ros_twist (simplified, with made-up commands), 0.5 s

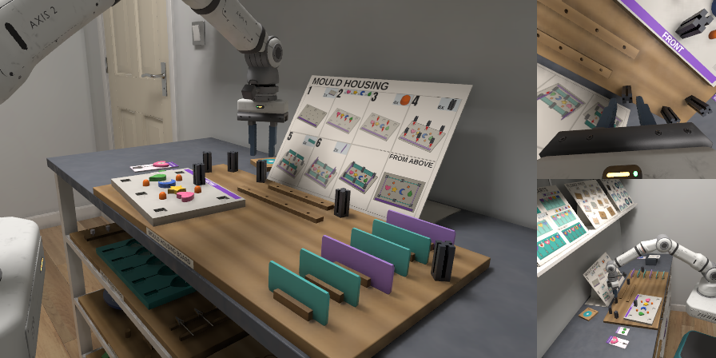R 632 355 94, 0 0 -100, -77 64 0, 34. Camera 241 -497 305, 41 86 -29, 90 -43 2

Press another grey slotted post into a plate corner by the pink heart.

twist: {linear: {x: -0.003, y: 0.000, z: -0.028}, angular: {x: 0.00, y: 0.00, z: 0.00}}
gripper: {position: 0.030}
